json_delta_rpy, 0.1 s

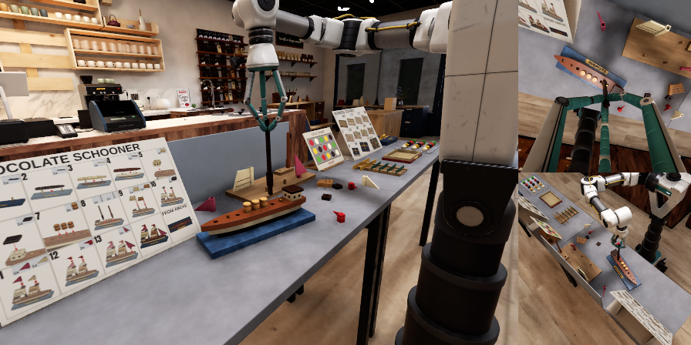R 460 6 292, -1 -5 -100, -23 -97 5, 5, tips 0 -6 198, 9 6 199, -8 5 198. Base. Camera -13 535 386, 66 -69 -30, -73 -68 -3

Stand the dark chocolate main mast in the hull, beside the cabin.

{"arm": {"grip": 0.00}}
